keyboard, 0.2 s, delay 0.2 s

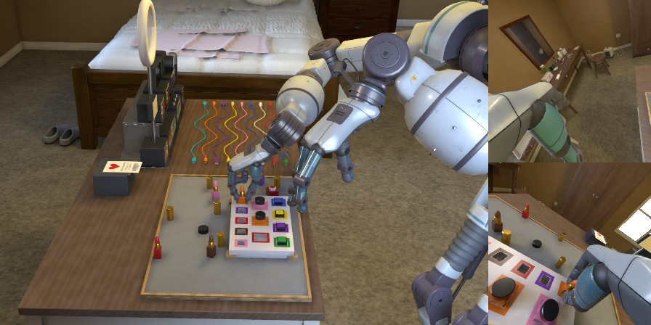R 9 908 1544, -4 100 0, -100 -4 7, 4, tips 21 42 153, 24 75 155, 9 56 79. L 155 532 937, 0 100 0, 74 0 67, 119, tips 22 14 152, 30 -130 154, 6 -130 154. Camera 962, 1 46 89, 100 -2 0

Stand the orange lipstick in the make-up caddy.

R> thumb -1 -8 2 index -1 8 2
